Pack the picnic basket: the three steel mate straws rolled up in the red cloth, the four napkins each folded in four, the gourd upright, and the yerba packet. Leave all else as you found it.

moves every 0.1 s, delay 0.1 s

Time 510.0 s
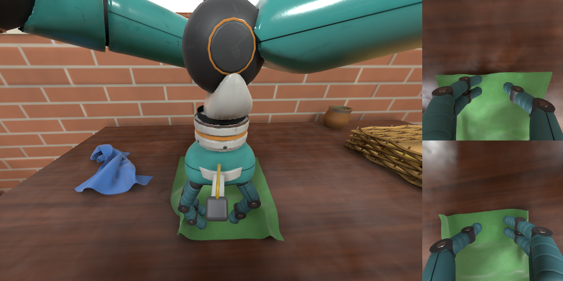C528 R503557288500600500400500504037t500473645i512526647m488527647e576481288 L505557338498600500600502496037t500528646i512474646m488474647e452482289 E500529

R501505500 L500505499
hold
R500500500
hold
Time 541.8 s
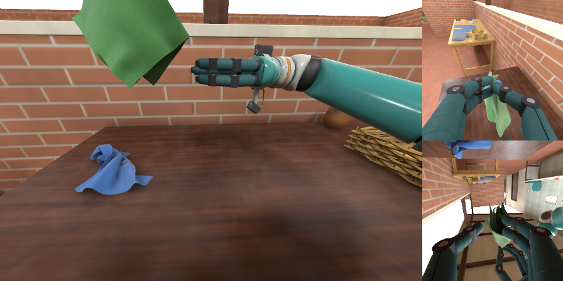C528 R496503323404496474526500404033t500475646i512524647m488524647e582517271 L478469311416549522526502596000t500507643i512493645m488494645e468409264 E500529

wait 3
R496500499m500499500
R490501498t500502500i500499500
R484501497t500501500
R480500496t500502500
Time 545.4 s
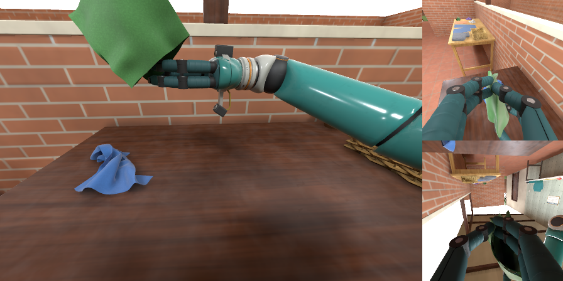C528 R477503319404496474526500404000t500495647i512508648m488508648e573519272 L478469311416549522526502596000t500507643i512493645m488494645e468409264 E500529

Ri500495498m500494498
Rt500510495i500493496m500492496
Rt500515493i500490495m500489495
Rt500518491i500487494m500487494
Rt500517491
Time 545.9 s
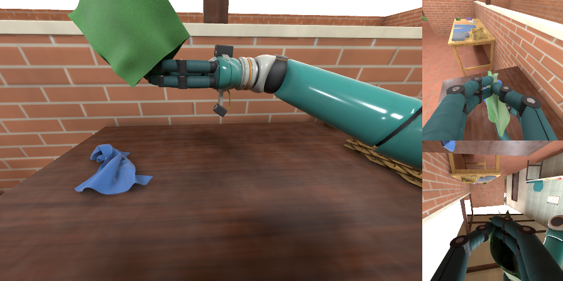C528 R477503319404496474526500404000t500495647i512506647m488507648e573519272 L478469311416549522526502596000t500507643i512493645m488494645e468409264 E500529

hold
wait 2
R503497499501501497500 L499498500500500497500
R506495499502502493500 L499496500499499494500
R509491498502502489500 L498494501498498492500
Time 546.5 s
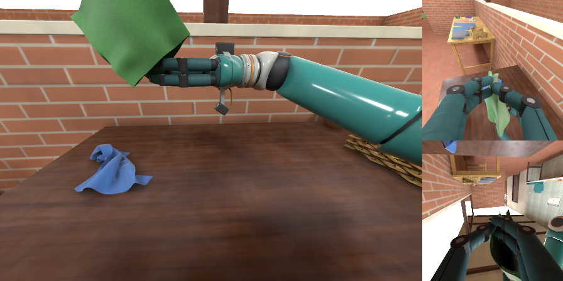C528 R478502319403500475525500403000t500496647i512506647m488507648e574518272 L478468311417552521526501597000t500507643i512493645m488494645e467408264 E500529

R512490498503502486500 L498494501498497490500
R513488498503503484500 L498494501498497488500
R514487498503503484500 L498493501498497488500
R514487497504502484500 L498494501498497488500
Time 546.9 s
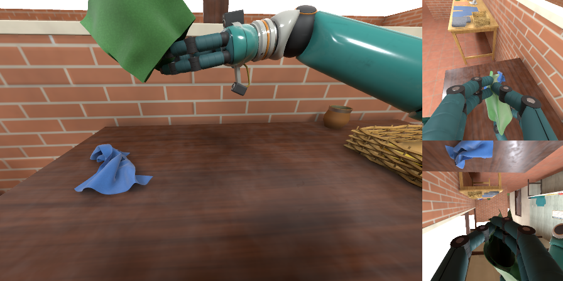C528 R484498318405522479521499402000t500496647i512506647m488507648e583511275 L477466311426565516522501598000t500507643i512493645m488494645e460406264 E500529

R514487497504502484500 L499496501498498488500
R514487497503503484500e517466508 L499497501498498488500
R515486498503503484500 L499497501498497488500
R515486498502502485500 L500497501498497488500
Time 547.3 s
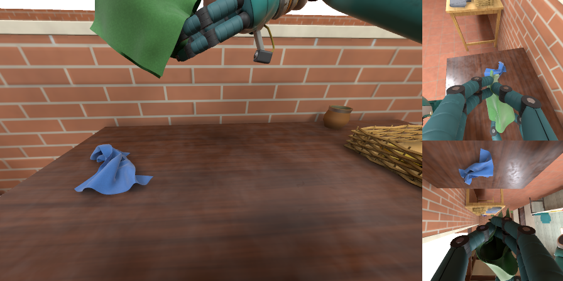C528 R490493317412545485517500401000t500496647i512505647m488507648e591497279 L477465311439578512518500598000t500507643i512493645m488494645e452404264 E500529

R516486497502502484500 L501499501499497488500
R516485497502502484500 L502499501499498488500
R516483497502502484500 L503498500498498488500
R517484497502503484500 L504499500498498488500
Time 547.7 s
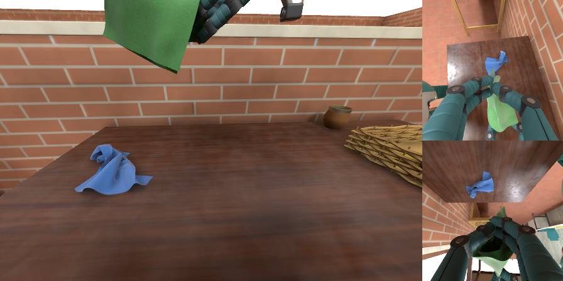C528 R497487316425565489514500401000t500496647i512505647m488507648e595483281 L478464312454588508514499599000t500507643i512493645m488494645e445404265 E500529

R517484496502503484500 L505499501499497488500
R517485496502502484500 L506499501498497488500
R516485497502502484500 L506499501498498488500
R515486498501502484500 L506501501499498487500
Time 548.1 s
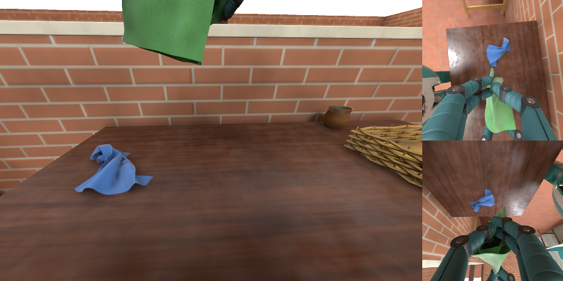C528 R505481315443582494510500400000t500496646i512505647m488507648e595469283 L481464312470595503510500600000t500507643i512493645m488494645e438405266 E500529

R514487498501502484500 L506502501499498487500e485500498
R514488498501503484500e492471501 L507504500499497487500e485502499
R515488498501503484500e491471500 L509506501499497486500
R514489498501502484500e490470499 L510509501499498486500
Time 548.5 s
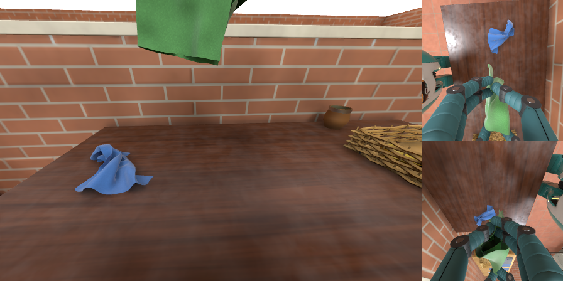C528 R513475314464593498506500400000t500496646i512505647m488507648e592457284 L484465312490599501506499600000t500507643i512493645m488494645e432406266 E500529

R513490499500502483500e490468497 L510512501499498486500
R514489499500503484500e490467496 L511513502500497486500
R514489499501503485500e491470495 L512514502500497486500
R511492499501502487500e491477495 L510512501499498489500
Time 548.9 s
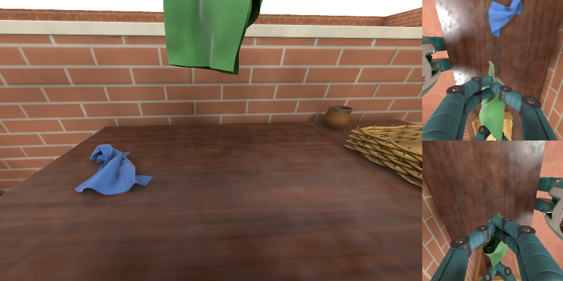C528 R520471314488599499502499400000t500496646i512505647m488507648e588443283 L490471313511599501502499600000t500507643i512493645m488494645e424409267 E500529

R508494499501501491500e493484496 L508509501499499492500
R504497499500501495500e496491498 L504504501500499495500
hold
hold
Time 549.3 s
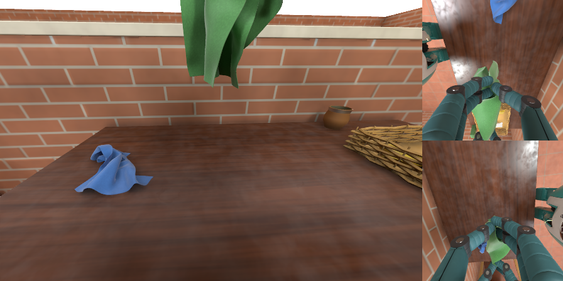C528 R523469313500600500500500400000t500496646i512505647m488507648e585436281 L492474313521598500500500600000t500507643i512493645m488494645e420412269 E500529

hold
hold
hold
E500499
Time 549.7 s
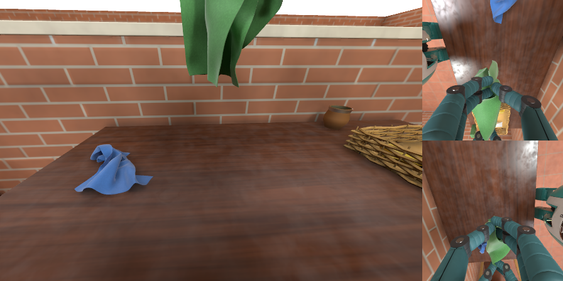C528 R523469313500600500500500400000t500496646i512505647m488507648e585435281 L492474313521598500500500600000t500507643i512493645m488494645e420412269 E500529

E495484
E488458
E481433
E479425
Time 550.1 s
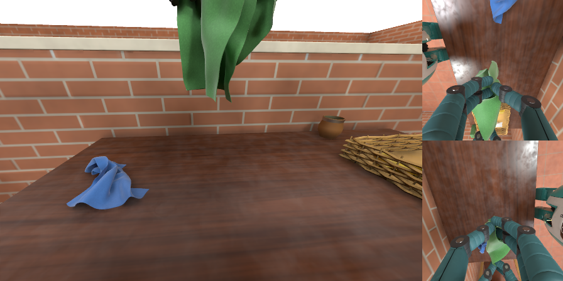C522 R520471313500600500503500400000t500496646i512505647m488507648e584438283 L490476313521598501497500600000t500507643i512493645m488494645e419415266 E498523

E483441
hold
hold
hold
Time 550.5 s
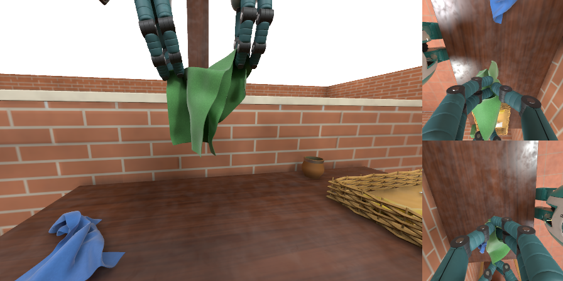C509 R515476314500600500509500400000t500496646i512505647m488507648e580443288 L484481311521598502490500600000t500507643i512493645m488494645e417420260 E494509

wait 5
Lm500506497
L499500500t500496499i500503499m500502499
Lt500505501i500496500m500495500
L498499499500501499500t500510502i500491501m500491501
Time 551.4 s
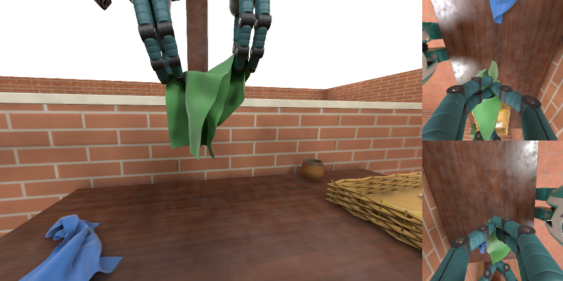C508 R514476314500600500510500400000t500496646i512505647m488507648e580443288 L484481311521598502490500600000t500507643i512493645m488493645e416420260 E494509

Lt500511502i500491501m500491501
Lt500506501i500494501m500494501
hold
hold
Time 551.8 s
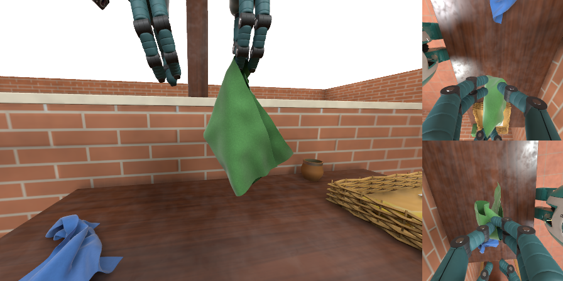C508 R514476314500600500510500400000t500496646i512505647m488507648e580443288 L484481311522598502491500600016t500517645i512484646m488484646e415420260 E494509

hold
L493499500500499497500t500504500i500496500m500496500
L485498499501499493500t500505500i500495500m500495500
L478499498501500488500t500509500i500491500m500491500
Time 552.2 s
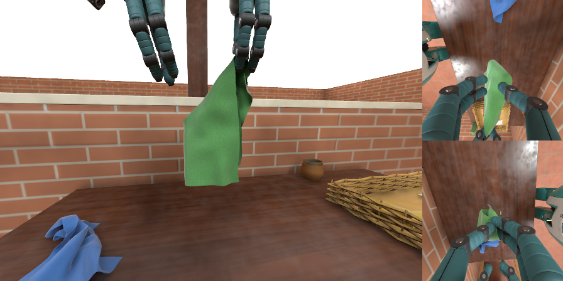C508 R514476314500600500510500400000t500496646i512505647m488507648e580443288 L482480311525597503490500599020t500519645i512482646m488482646e414420259 E494509

L474502497501500485500t500504500i500496500m500496500
L475508498502500484500t500506500i500494500m500494500
L477514498502500484500
L480521498501500484500t500505500i500495500m500495500
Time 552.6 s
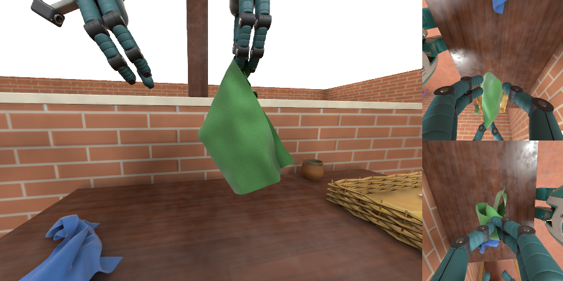C508 R514476314500600500510500400000t500496646i512505647m488507648e580443288 L472483310546589505490499599034t500526645i512475646m488475646e397427253 E494509

L482525498501500484500t500504500i500496500m500496500
L486527499501500484500t500503500i500496500m500496500
L490528500502500484500t500502500
L495529500502500484500i500499500m500499500
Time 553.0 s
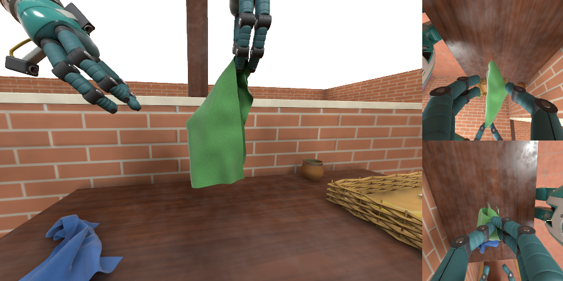C508 R514476314500600500510500400000t500496646i512505647m488507648e580443288 L465493310566575507490500599044t500531645i512470647m488470646e383440247 E494509

L498530500501500484500e487527497
L501532500501500484500
L504533501502500485500
L504527501502500488500
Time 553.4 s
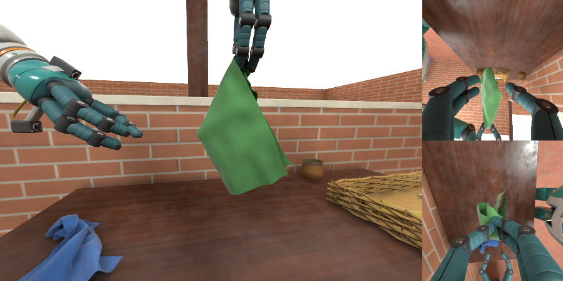C508 R514476314500600500509500400000t500496646i512505647m488507648e580443288 L465507310582556508490501599045t500531645i512470647m488470646e377452245 E494509

L504520500501500491500
L503511500
hold
hold
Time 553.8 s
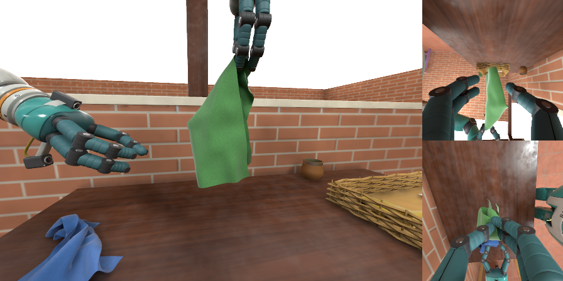C508 R514476314500600500510500400000t500496646i512505647m488507648e580443288 L466514310588547509490500599045t500531645i512470647m488470646e375463246 E494509

hold
hold
hold
hold
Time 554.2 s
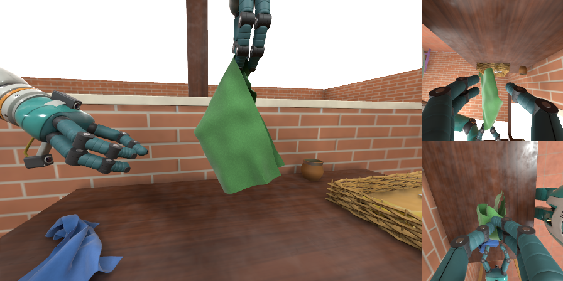C508 R514476314500600500510500400000t500496646i512505647m488507648e580443288 L466514310588547509490500599045t500531645i512470647m488470646e375463246 E494509

L501499500
hold
hold
hold
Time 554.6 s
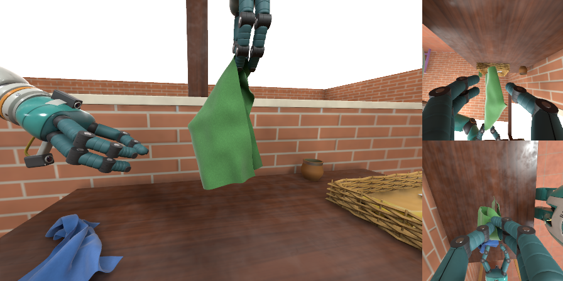C508 R514476314500600500510500400000t500496646i512505647m488507648e580443288 L467513310588547509490500599045t500531645i512470647m488470646e375462246 E494509

hold
hold
hold
hold
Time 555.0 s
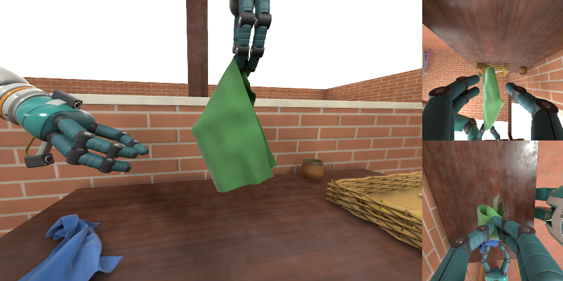C508 R514476314500600500510500400000t500496646i512505647m488507648e580443288 L467513310588547509490500599045t500531645i512470647m488470646e375462246 E494509

hold
hold
hold
hold
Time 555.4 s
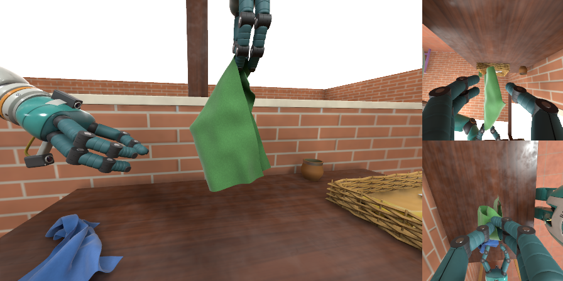C508 R514476314500600500510500400000t500496646i512505647m488507648e580443288 L467513310588547509490500599045t500531645i512470647m488470646e375462246 E494509

hold
hold
hold
hold
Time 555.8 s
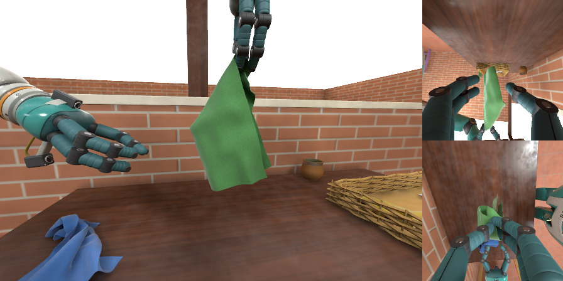C508 R514476314500600500510500400000t500496646i512505647m488507648e580443288 L467513310588547509490500599045t500531645i512470647m488470646e375462246 E494509

hold
hold
hold
hold
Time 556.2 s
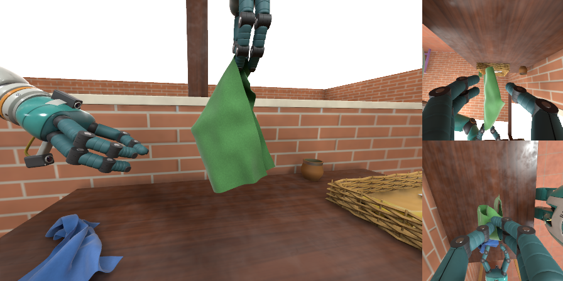C508 R514476314500600500510500400000t500496646i512505647m488507648e580443288 L467513310588547509490500599045t500531645i512470647m488470646e375462246 E494509

hold
hold
hold
hold
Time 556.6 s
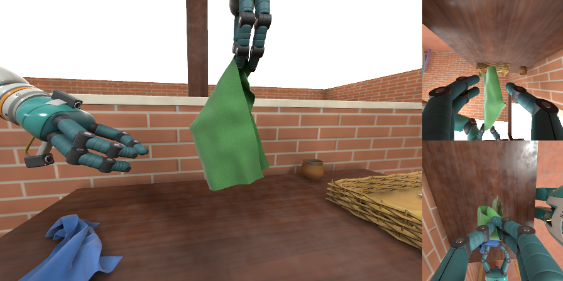C508 R514476314500600500510500400000t500496646i512505647m488507648e580443288 L467513310588547509490500599045t500531645i512470647m488470646e375462246 E494509

hold
hold
hold
hold
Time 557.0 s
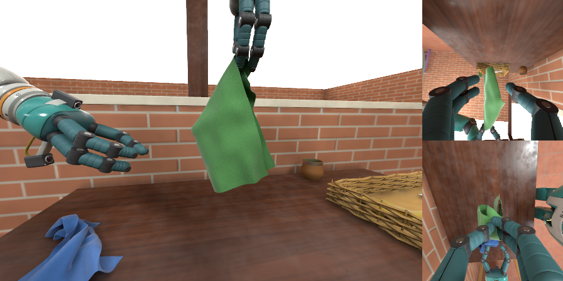C508 R514476314500600500510500400000t500496646i512505647m488507648e580443288 L467513310588547509490500599045t500531645i512470647m488470646e375462246 E494509

hold
hold
hold
hold
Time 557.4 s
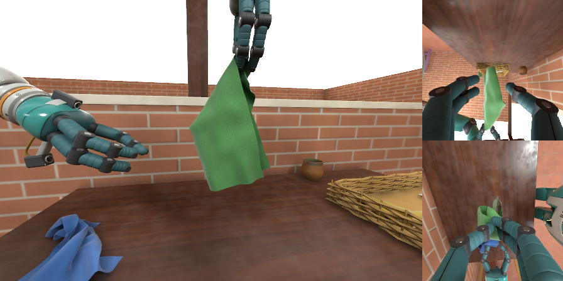C508 R514476314500600500510500400000t500496646i512505647m488507648e580443288 L467513310588547509490500599045t500531645i512470647m488470646e375462246 E494509

hold
hold
hold
hold
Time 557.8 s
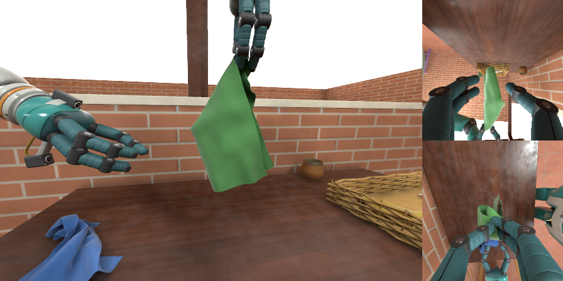C508 R514476314500600500510500400000t500496646i512505647m488507648e580443288 L467513310588547509490500599045t500531645i512470647m488470646e375462246 E494509

hold
hold
hold
hold
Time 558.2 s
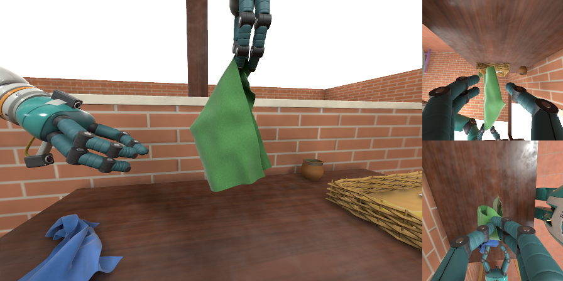C508 R514476314500600500510500400000t500496646i512505647m488507648e580443288 L467513310588547509490500599045t500531645i512470647m488470646e375462246 E494509

hold
hold
hold
hold
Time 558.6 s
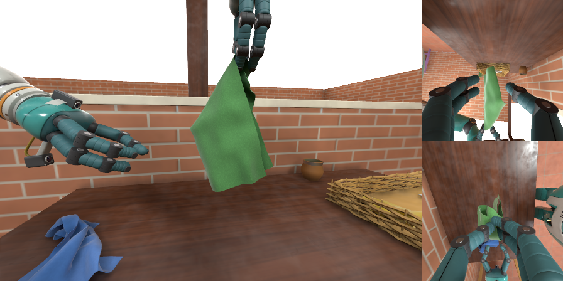C508 R514476314500600500510500400000t500496646i512505647m488507648e580443288 L467513310588547509490500599045t500531645i512470647m488470646e375462246 E494509

hold
hold
hold
hold
hold
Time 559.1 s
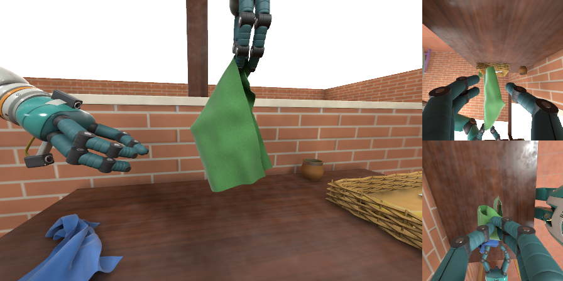C508 R514476314500600500510500400000t500496646i512505647m488507648e580443288 L467513310588547509490500599045t500531645i512470647m488470646e375462246 E494509

hold
hold
hold
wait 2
R499500501500504500500e500493497 L501500499500499499500
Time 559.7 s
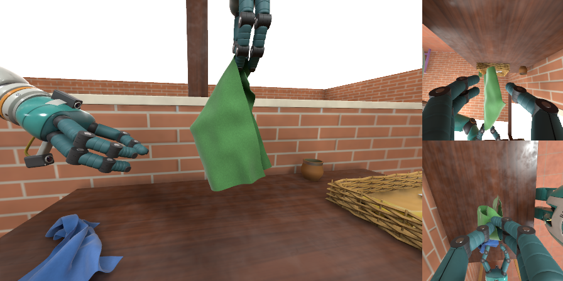C508 R514476314500600500510500400000t500496646i512505647m488507648e580443288 L467513310588547509490500599045t500531645i512470647m488470646e375462246 E494509

R499499501500509500500e501487494 L502499499500498499500t500499500
R499498501500514500500e501483492 L503498499500497499500t500496499i500503499m500503499
R498499501500517500500e499485493 L503498499500496499500t500498500i500502500m500502500
R498499502500519500500 L504498499500496499500t500496500i500503500m500503500
